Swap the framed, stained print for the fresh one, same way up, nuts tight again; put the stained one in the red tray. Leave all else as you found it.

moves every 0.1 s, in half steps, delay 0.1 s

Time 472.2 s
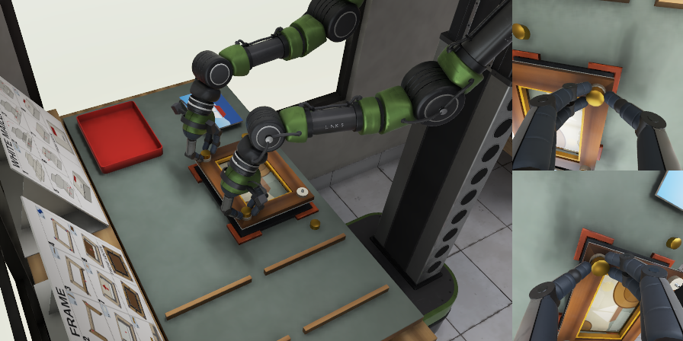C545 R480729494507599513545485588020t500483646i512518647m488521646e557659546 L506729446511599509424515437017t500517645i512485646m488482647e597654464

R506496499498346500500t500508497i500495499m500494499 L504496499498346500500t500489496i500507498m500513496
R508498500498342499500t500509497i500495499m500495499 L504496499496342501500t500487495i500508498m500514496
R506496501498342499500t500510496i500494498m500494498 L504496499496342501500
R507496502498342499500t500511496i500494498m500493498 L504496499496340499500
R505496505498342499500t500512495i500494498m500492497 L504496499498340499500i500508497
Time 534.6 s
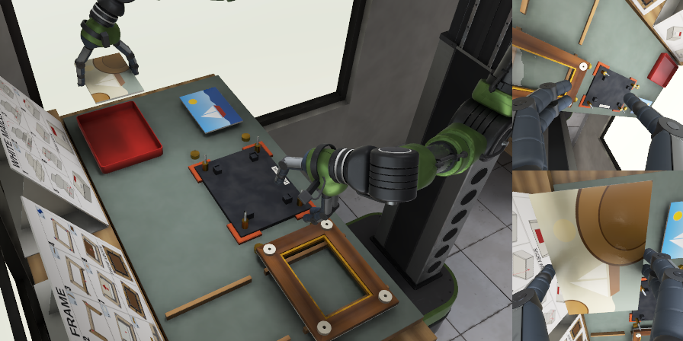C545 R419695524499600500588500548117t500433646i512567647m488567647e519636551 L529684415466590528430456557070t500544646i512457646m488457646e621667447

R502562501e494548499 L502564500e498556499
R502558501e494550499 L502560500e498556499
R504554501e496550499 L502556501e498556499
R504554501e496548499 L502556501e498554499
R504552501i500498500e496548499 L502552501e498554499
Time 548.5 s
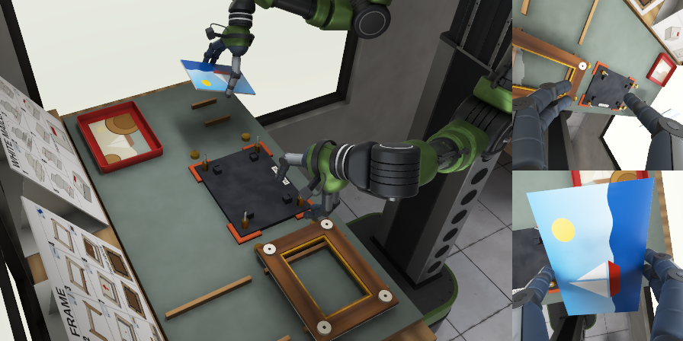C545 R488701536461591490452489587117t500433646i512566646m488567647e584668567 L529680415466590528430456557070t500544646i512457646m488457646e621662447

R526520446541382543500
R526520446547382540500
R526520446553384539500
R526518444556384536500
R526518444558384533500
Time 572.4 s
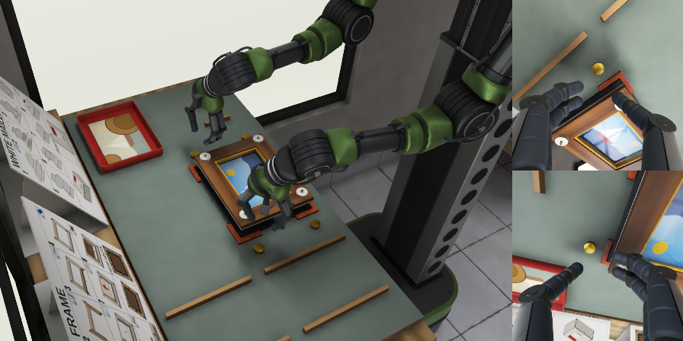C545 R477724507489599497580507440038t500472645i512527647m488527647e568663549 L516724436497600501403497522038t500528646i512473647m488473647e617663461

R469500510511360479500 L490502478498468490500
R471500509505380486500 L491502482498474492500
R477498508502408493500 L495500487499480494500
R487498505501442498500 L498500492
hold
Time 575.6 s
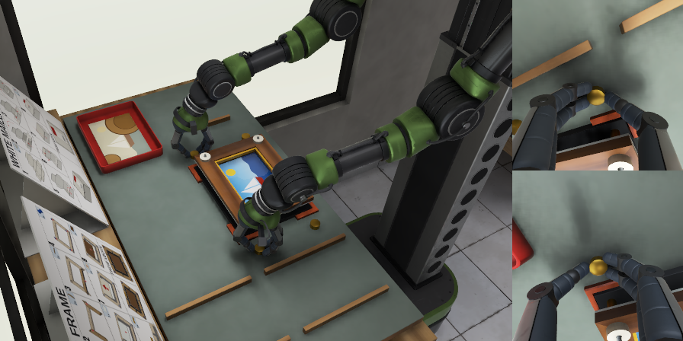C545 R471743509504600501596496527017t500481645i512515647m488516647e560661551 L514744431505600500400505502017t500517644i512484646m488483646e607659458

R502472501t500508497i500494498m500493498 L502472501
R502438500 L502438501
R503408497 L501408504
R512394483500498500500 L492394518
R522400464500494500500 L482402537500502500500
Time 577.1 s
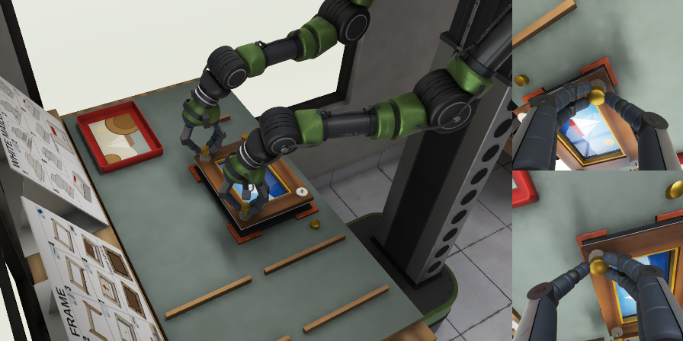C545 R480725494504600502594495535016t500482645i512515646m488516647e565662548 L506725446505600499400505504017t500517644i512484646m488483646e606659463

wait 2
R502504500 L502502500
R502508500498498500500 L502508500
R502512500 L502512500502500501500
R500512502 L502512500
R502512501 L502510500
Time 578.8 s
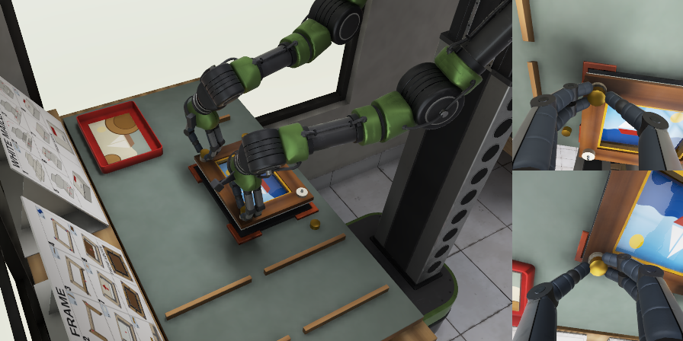C545 R480728494504600495574493433016t500482645i512514646m488516647e558657540 L506728447502600494459506591016t500518644i512485646m488483645e594652457

R502500501497660497500 L507500502491660498500
R502500501495660497500 L508500500490660500500
R502500501496660499500 L508500500490658502500
R504500501496658499500 L508500498494658501500
R504500499498658499500 L507498496496660501500
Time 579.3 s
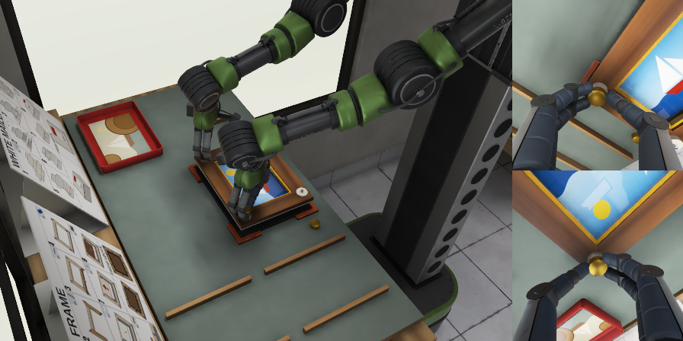C545 R480728494496599489474489404016t500482645i512514646m488515646e546648533 L506729447491599490561513578016t500518644i512486646m488484645e580639456

R502500500500658498500 L507498494498660499500
R502500500500660498500 L507498494498660499500
R501498498500660498500 L504498493498658499500
R501500498498660499500 L504498491496658499500
R501498498497660497500 L502498491496660499500
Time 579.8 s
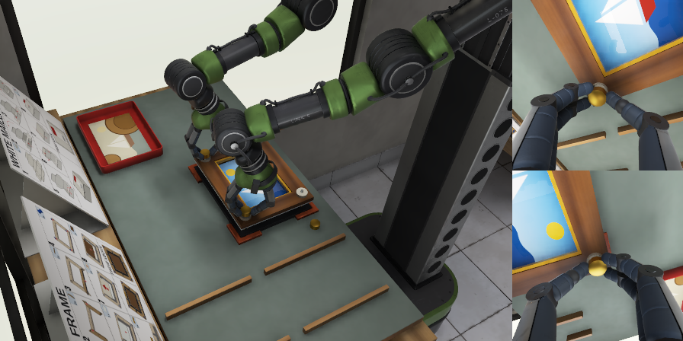C545 R480728494487599498403487477016t500481645i512514646m488515646e540645534 L507729447485599504597515483016t500518644i512486646m488484645e575635460

R501500498497660497500 L500498492496660499500
R500500498498660499500 L498498492496660501500
R500500498498660499500 L498498492496660501500
R500500498496660501500 L497498495495660503500
R500500498496660501500 L497498495495660503500
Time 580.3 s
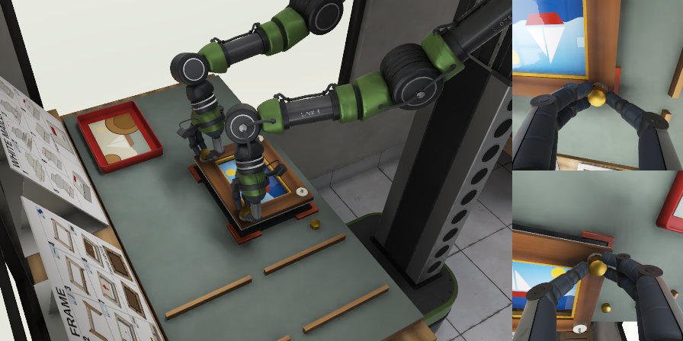C545 R480728494494599512444487582016t500481645i512513646m488515646e548653543 L507729446498599516519516403016t500518644i512485646m488484645e588648464

R498500500496660501500 L495498497497658503500
R498500500496660501500 L496498499497658503500
R498500500497658503500 L496498501497656503500
R498498500497652503500 L496498501497650503500
R498498500495616505500 L496498501497614505500
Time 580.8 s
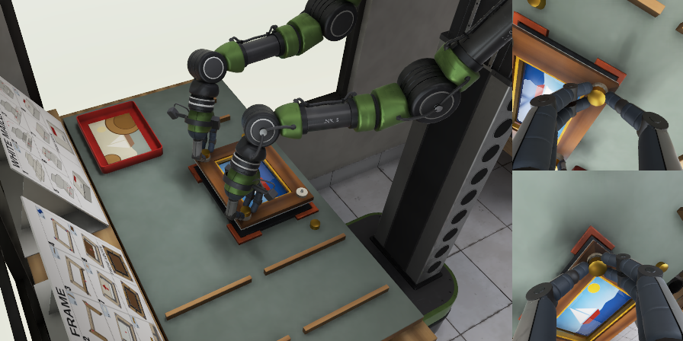C545 R480728494506599512536486592016t500481645i512513646m488515646e556659547 L506729446511599511430516430016t500517644i512485646m488484646e596654464

L498498499497570505500
R500498498497532505500
hold
R500500500500504500500
L500498500500500500500
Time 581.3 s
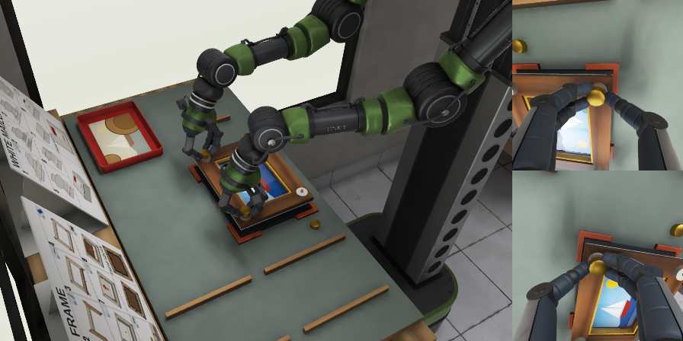C545 R480728494508599508570489570016t500482645i512514646m488516647e561661548 L506729446512599505408513463016t500517644i512484646m488483646e599656464

hold
Rt500506498i500496499 Lt500496499m500505499
R502500500500494500500t500503499i500498499m500497499 L500500500500494500500t500498500i500502500m500502500
R502500500500486500500t500499500i500501500m500501500 L502500500500486500500t500501500i500499500m500499500
R502500500502454500500t500498500i500502500m500502500 L502500500500452500500t500502500i500498500m500498500
R504500499502414500500t500497500i500503500m500503500 L504500499501412498500t500503500i500497500m500497500
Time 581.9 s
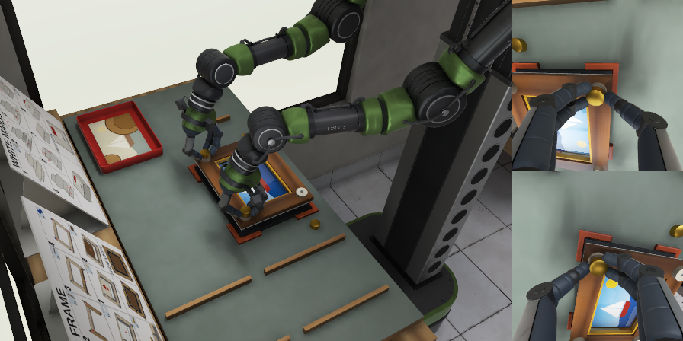C545 R480728494508599508568489572018t500482645i512515646m488517647e560660547 L506729446512599506409513461018t500517645i512483647m488481646e599656464

R504500499502376500500t500496500i500504500m500504500 L506498499500376500500t500504500i500497500m500497500
R504498499500354500500t500495500i500506500m500505500 L505498497500354500500t500503500i500497500m500498500
R506496499498344500500 L505496497498344500500t500503500i500497500
R505494497498340500500t500499501i500504500m500503500 L505496497498340500500i500497500m500499500
R505496497498338500500t500500501 L505496497496338499500t500502501
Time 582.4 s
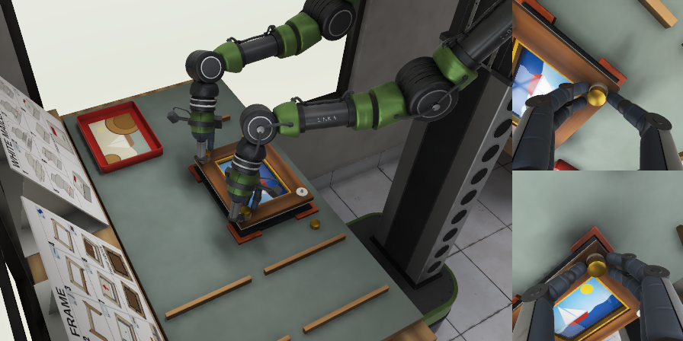C545 R480729494500599514498486599029t500476645i512521647m488522647e555658546 L506729446505599514463515408026t500522645i512479647m488478646e594653465

R505496497500336500500 L506496499496336499500t500502501m500499500
R506496499500336500500 L506496499498336499500i500499500m500499500
R506496501500338498500 L508496500498338499500
R505496503500338498500 L508496500500338498500
R505496503501338498500 L508496500500338498500
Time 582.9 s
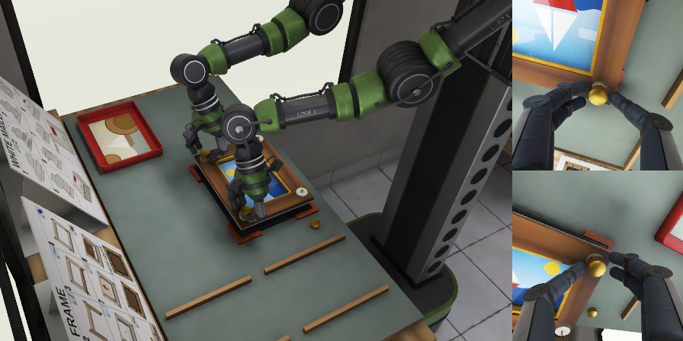C545 R480729494486599506410485541031t500476646i512523647m488524647e545651540 L506729446490599511566515427030t500524645i512477647m488477646e582643463

R507496502501338498500 L509496502500338498500
R505496503501338498500 L509494502500338498500
R505496503501338498500 L507494502501338498500
R503496503501338498500 L507496502501338498500
R503498503502336500500 L505496505501336498500
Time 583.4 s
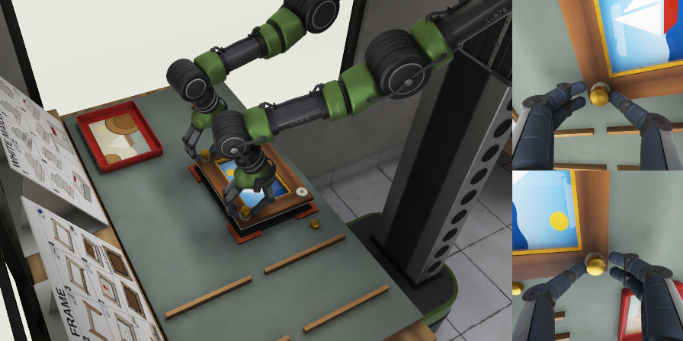C545 R479729494488599490423485438031t500475646i512523647m488524647e543647535 L506729446486599495595515527030t500524646i512477647m488477646e575635458

R503498503502336500500 L505496503502336500500
R501498504502336501500 L503496505502336500500
R501496504502338501500 L503496503504338501500
R500496502502338501500 L503496503504338501500
R500498502502338501500 L502498501502338501500
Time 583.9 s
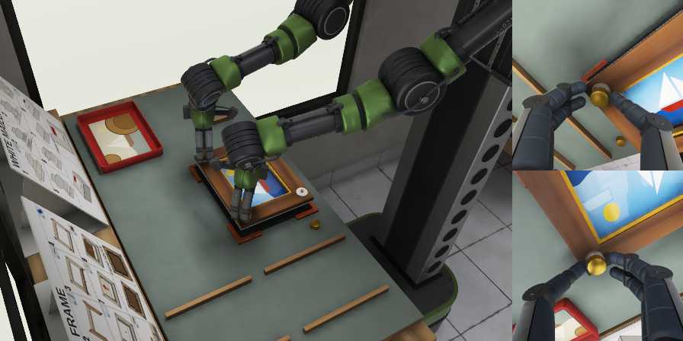C545 R479729494505599485533484407031t500475646i512523647m488524647e552653537 L506729446499599485506515599030t500524646i512477647m488477646e587646457

R500498502503336503500 L500498502502338501500
R500498500501336504500 L500498502502338501500
R500498500501340504500 L500498502502340501500
R498498500499346504500 L500498500500344502500
R498498499499370504500 L498496500501370504500
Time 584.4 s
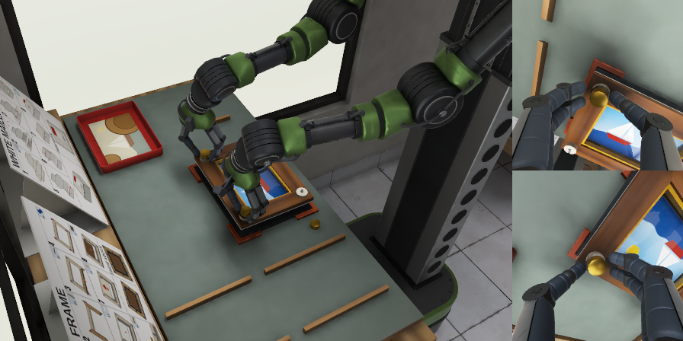C545 R480729494516599498598484489031t500475646i512523647m488524647e559659543 L506729446514599493414515549030t500524646i512477647m488477646e598654460

R496496499499414504500 L496496501499414504500
hold
hold
L502498501500494502500
hold
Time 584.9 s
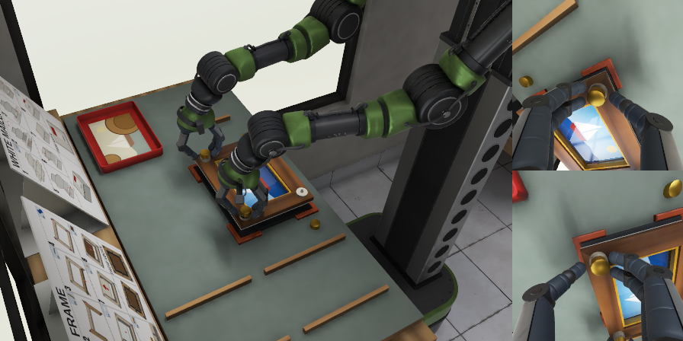C545 R479728494513599505593486535031t500475646i512523647m488524647e560660545 L505728446514599499401514505030t500524646i512477647m488477646e599655462

hold
hold
R504498501t500506500i500492500m500492500 Lt500495500i500508500m500507500
Ri500490500m500489500 L502500501500502498500i500510500m500510500
R504500501500502500500t500506500i500495500m500495500 Lt500495500i500505500m500505500
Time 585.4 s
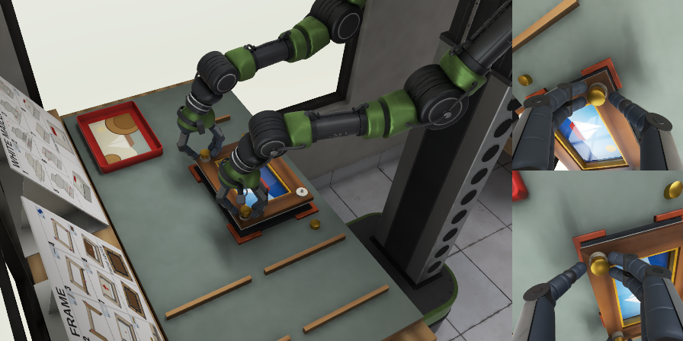C545 R479728494513599505593486535022t500479646i512519647m488519647e560660545 L506728446513599500401513504023t500521646i512482647m488481647e600656462

R502498501500506500500t500506500i500498500m500498500 L502498501500506500500t500495500i500505500
R500498502500524500500t500502499i500498499m500497499 L502498501500524500500t500495500m500499500
R500498502500550500500t500506498i500494498m500494498 L502498501500550500500t500497499i500504499m500504499
R503500503500588500500t500509496i500491497m500490497 L505498503500588500500t500493497i500506498m500508498
R503498505500620500500t500510496i500491497m500490496 L505498505500620500500t500490495i500509496m500511496
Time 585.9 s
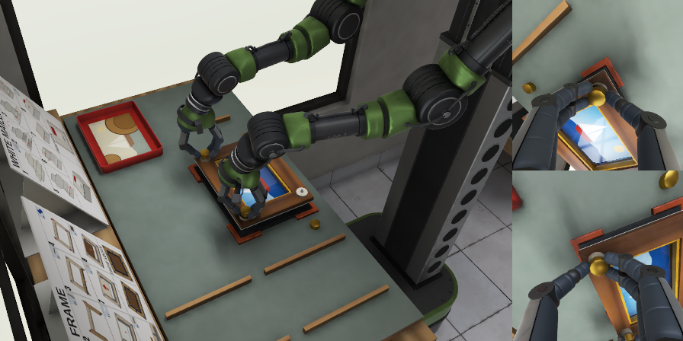C545 R479729494514599502598486513017t500483645i512516646m488516647e560659544 L506729446514599496405515526017t500519646i512485647m488483647e599655461

R503498505500642500500t500510496i500491497m500490497 L505498505500642500500i500507497m500509497
R503498505502654501500m500491497 L505498503502654501500t500488496i500507498
R503498503502658501500 L505498503502658501500t500489496
R503498503502658501500 L505496503502658501500
R503498503502658501500 L507496502502658501500
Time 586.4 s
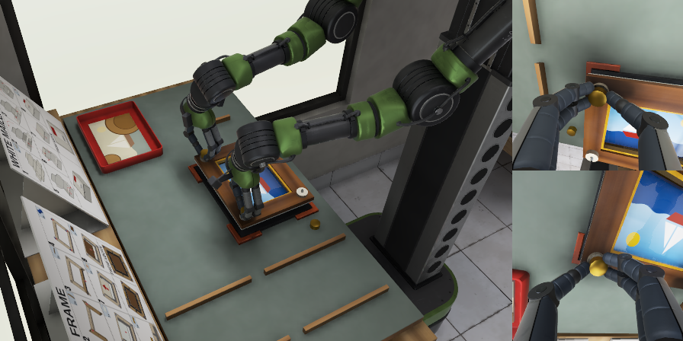C545 R480729494511599489570485431016t500483645i512515646m488515647e556656540 L506729447506599486462515591016t500518645i512487646m488485646e593651458

R505498503502658501500 L506498501502658500500
R504498501502658500500 L508498498501658498500
R504498501502658500500 L508498498501658498500
R504498499501658498500 L507496496501660498500
R504498499501658498500 L507496494499660496500
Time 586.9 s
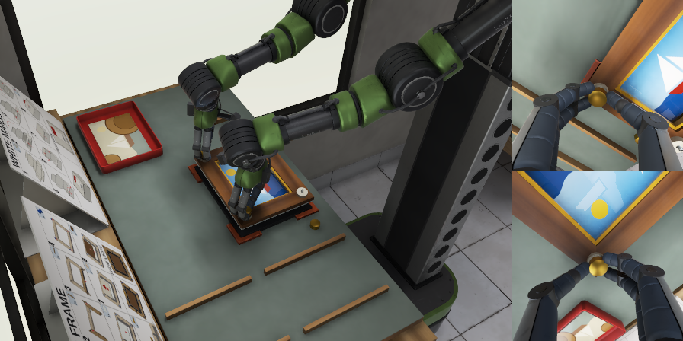C545 R480729495495599486472485405015t500483645i512515646m488515647e547650535 L506729447490599489563515576015t500519645i512487646m488485646e581641457

R503498497501658498500 L507496494499660496500
R503498497501660498500 L507496494497658497500
R503498497500660498500 L506496492498658499500
R503498497498660499500 L504496493498658499500
R503498495498660499500 L502498491496660499500
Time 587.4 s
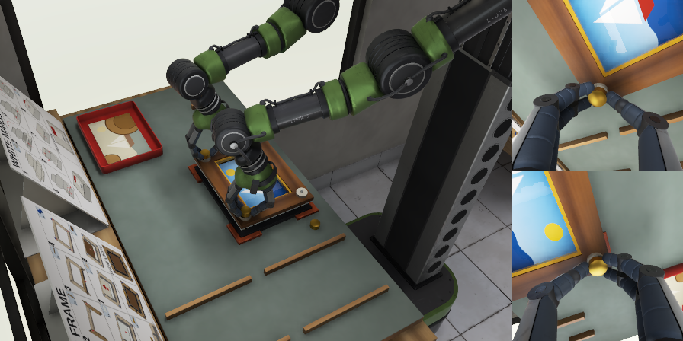C545 R480729494485599498403485480015t500482645i512515646m488514646e542647535 L507729447486599504597515480015t500518645i512487647m488485646e576636460

R501498496498660499500 L502496491496660501500
R499498496498660499500 L501498494496660501500
R499498496496660501500 L499496494496658501500
R497498497496660501500 L497496495496658501500
R498498499496660501500 L497496497496658501500
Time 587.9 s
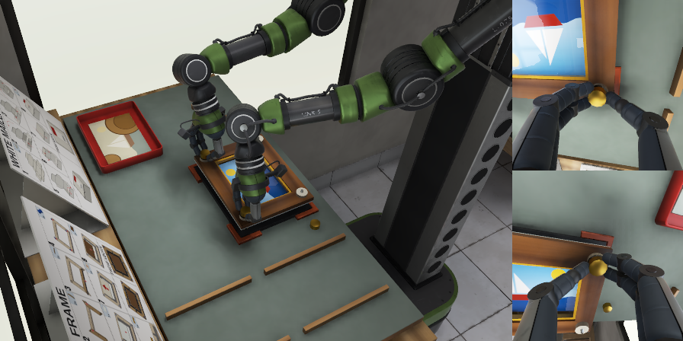C545 R480729494491599513437485576015t500482645i512515646m488514646e547653541 L507729446496599515527516405015t500518645i512486647m488485646e586646464

R498498499497660503500 L497498497497658503500i500508497
R496498499497660503500 L498498499497658503500
R496498499497658505500 L498498500497656503500
R496498499497650505500 L498496500497648505500
R496498499495610505500 L498496499499610504500
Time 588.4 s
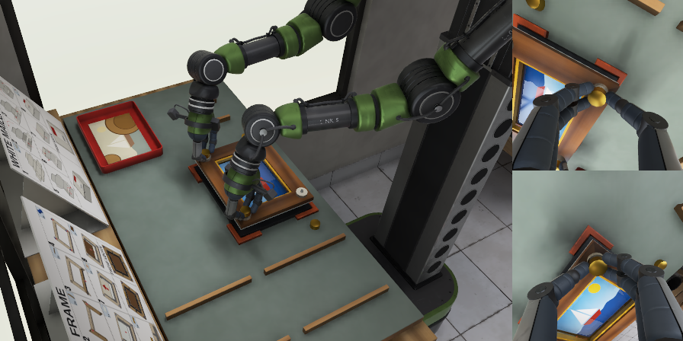C545 R480729494509599514547483586015t500482645i512515646m488514646e557659546 L506729446512599509422515439015t500518645i512487647m488485646e598655464

R498498499495564505500 L498496499499564504500
L500498498499528502500
hold
hold
hold
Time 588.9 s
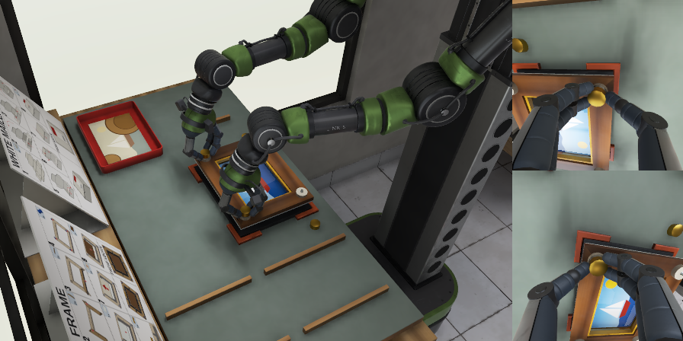C545 R480729494510599510570486570015t500482645i512515646m488515647e559660547 L506729446513599505408514463015t500517645i512486647m488484646e599656464

R500498498500494500500t500509497i500494498m500494498 L501496498500494500500t500492497i500507497m500507498
R500498498500482500500t500503499i500498499m500497499 L501496498500482500500t500497499i500503499m500503499
R501498498500446500500t500499500i500501500m500501500 L503498497500444500500t500501500i500499500m500499500
R503498497500406500500t500497500i500501500m500501500 L503498497500404500500t500502500i500498500m500498500
R506498499500370500500t500496500i500502500m500503500 L505498497500370500500t500503500i500497500m500497500
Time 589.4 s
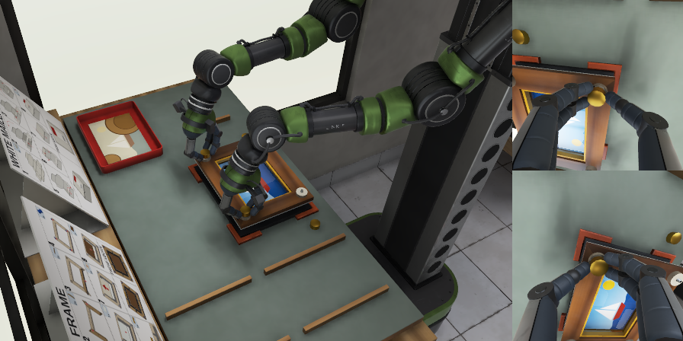C545 R480729494508599512552485584019t500481645i512518647m488517647e558659546 L506729446512599509420515442019t500519645i512485647m488482647e598655464

R504498499498352500500t500496500i500503500m500504500 L506498499498352500500t500504500i500496500m500497500
R504498499496342501500t500495500i500505500m500507500 L503498497498342500500t500506500i500492500m500495500
R506496499496338499500t500497500i500505500m500505500 L503498497496338501500t500503501m500496500
R506496499498336499500 L503496497498338499500
R506496499498338499500 L506496499498338499500i500498500
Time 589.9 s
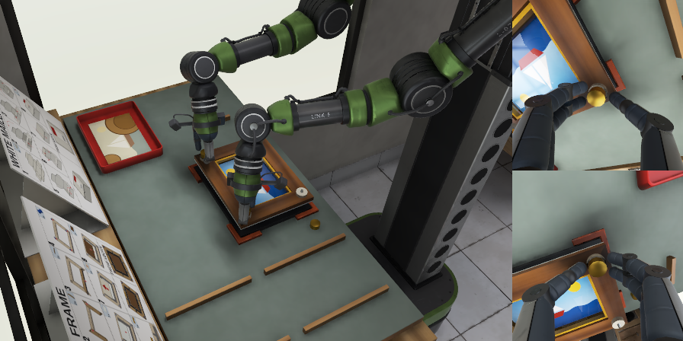C545 R480729494493599513452485586030t500476645i512523647m488523647e550655544 L506729446498599515511515402030t500524646i512477647m488477647e589649465

R506496501498338499500 L506496499498338499500
R506496501500338498500 L508496500498338499500
R507496502500338498500 L508496500500338498500t500501500
R507496502500338498500 L509496502500338498500
R507498502501338496500 L509496502500336498500
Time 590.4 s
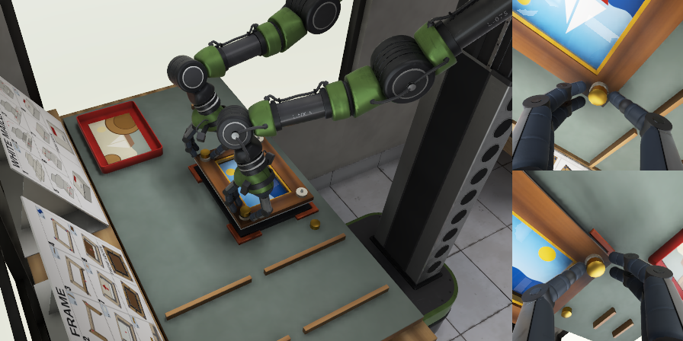C545 R480729494484599501401484506030t500476645i512523647m488523647e544650539 L506729447486599507588515456031t500524646i512477647m488476647e579640462

R505496503501338498500 L507494502499336496500
R503496503501338498500 L507494502501336498500
R503496503502336500500 L507494502501338498500
R501496504502336500500 L507496504502338500500
R503498503504336499500 L505496503502338500500
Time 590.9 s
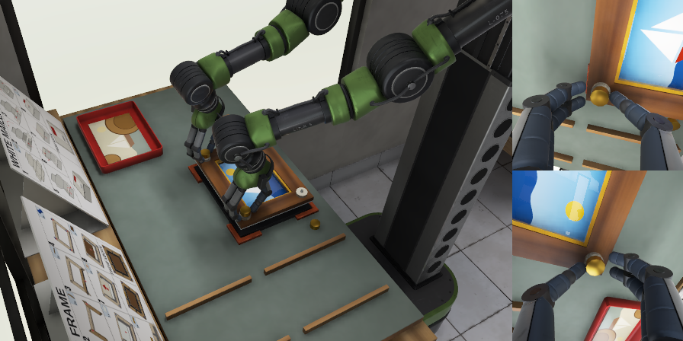C545 R479729494493599486451484414030t500476645i512523647m488523647e544648534 L506729447488599490578515560032t500525646i512477647m488476647e576636458

R501498504504338501500 L503496503502338500500
R500498502502338501500 L503496503502338500500
R500498502502338501500 L501498504502338501500
R500498502502336501500 L501498504502336501500
R500496502500336502500 L500498502503336503500
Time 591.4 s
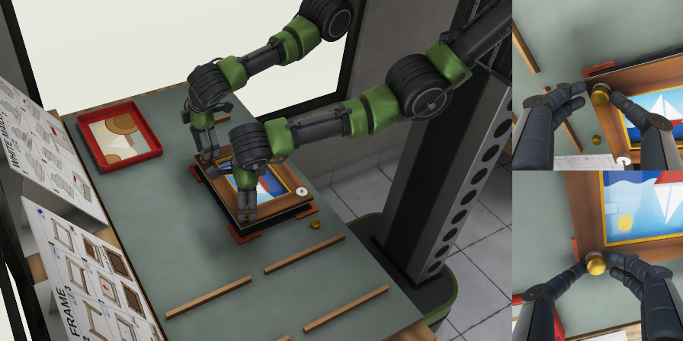C545 R480729494510599489565485426030t500476645i512523647m488523647e554655538 L506729446505599485469516594032t500525646i512477647m488476647e590649458

R500496500501338504500 L500498502503338503500
R500496500499342504500 L500498502503342503500
R500498498499346504500 L500498500501346504500
R498498499499378504500 L498496500501378504500
R496498499499424504500 L496496501501424504500
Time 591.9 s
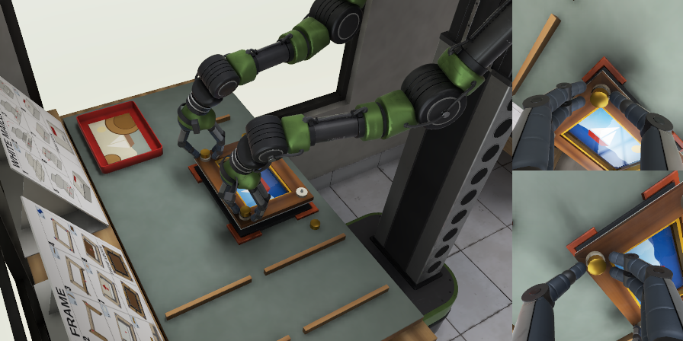C545 R480729494515599502598484512030t500476645i512523647m488523647e559659544 L506729446515599496405515527032t500525646i512477647m488476647e598655461

hold
hold
hold
L504498501500498500500
hold
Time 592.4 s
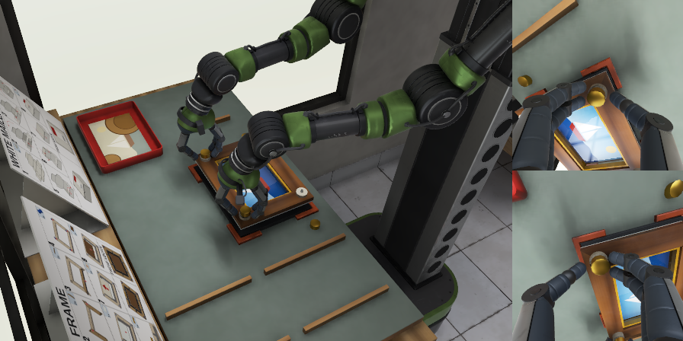C545 R479729494513599505593486535030t500476645i512523647m488523647e560660545 L506729446514599500401514504032t500525646i512477647m488476647e599656462

hold
R502498501i500499500m500498500 Lt500498500i500501500m500501500
R502498501500498500500t500508501i500491500m500494500 Lt500494500i500505500m500510500
Rt500510501i500490500 Lm500511500
R502496501500500500500t500505500i500495500m500494500 Lt500494500i500506500m500506500
R502496501500506500500t500505500i500500499m500494500 L502498500498506500500t500494500i500506500
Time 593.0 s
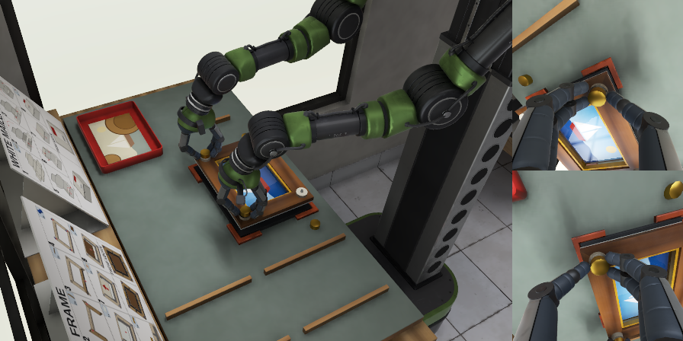C545 R479729494513599505592486536019t500483646i512518647m488519647e560660545 L506729446514599500401514504022t500520646i512480647m488483647e600656462

R500498502500526500500t500504498i500496498m500498499 L500498502498526500500t500499499i500506500
R500498502500550500500t500508497i500493498m500496498 L502498501500550500500t500496498i500502499m500505498
R502498501500588500500t500509496i500492498m500495497 L505500503500588500500t500492497i500503498m500509497
R503498503502620500500t500508497m500494498 L505498503500620500500t500488495i500505497m500511496
R503496503502642501500 L505498505500642500500i500505498
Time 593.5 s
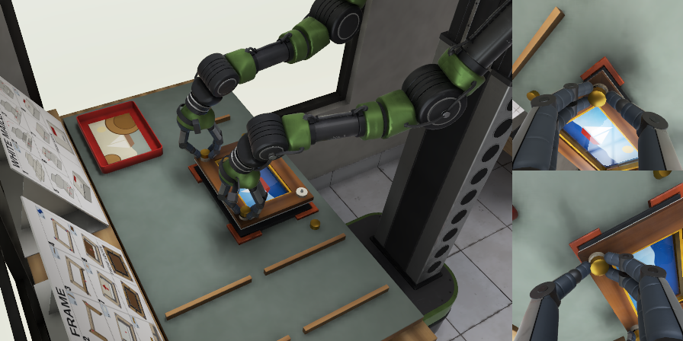C545 R479729494515599500599485505016t500484645i512517647m488517646e560659545 L506729447514599495407515534017t500519646i512486646m488484647e599655461

R503496503502654501500t500509497i500493498 L505498503502654500500t500488496
R503496503503658503500t500510497i500492498m500494498 L505498503502658501500
R505496503502658501500t500511495i500491497m500493497 L507498502504660501500
R505496503502658501500 L509498502504658499500
R504496501502658501500t500511496 L508498500502658500500
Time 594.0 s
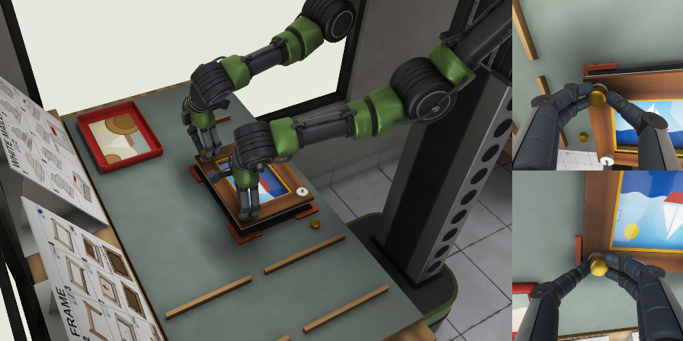C545 R480729495508599488554485417015t500484645i512517647m488516646e554655538 L506729447502599485483515597016t500518645i512486646m488484647e591649458

R504496501502658500500m500494498 L508498498501658498500
R506496499502658500500 L507498496501660498500
R506496499501658498500 L509496496501660498500
R506496499501658498500 L509496494501658498500
R505496497500660498500 L507496494500658498500
